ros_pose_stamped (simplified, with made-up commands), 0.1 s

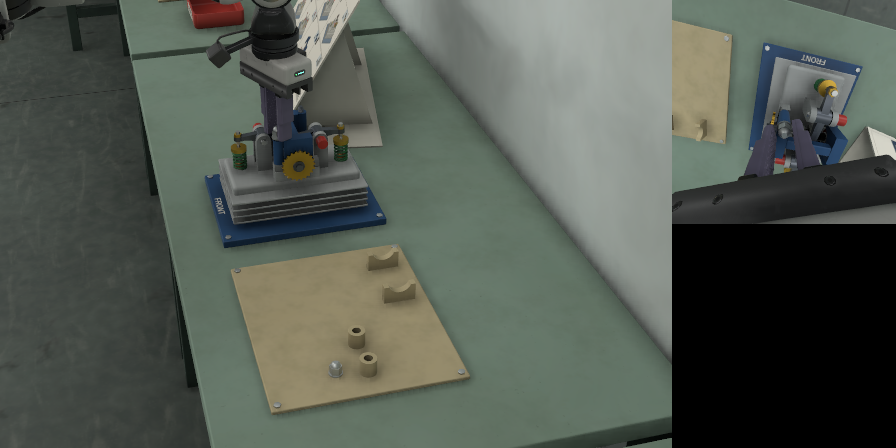R 744 129 1006, 0 0 -100, -10 100 0, 21. Base. Camera 82 -1001 1695, 47 69 -55, 83 -56 -1
pose: {position: {x: 0.7440, y: 0.1294, z: 1.0060}, orientation: {x: 0.048, y: -0.999, z: -0.001, w: 0.001}}
gripper: {position: 0.0213}
base: {forward: 0.0000, left: 0.0000, turn_left: 0.000}

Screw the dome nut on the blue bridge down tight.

pose: {position: {x: 0.7436, y: 0.1290, z: 1.0060}, orientation: {x: 0.300, y: -0.954, z: 0.000, w: 0.001}}
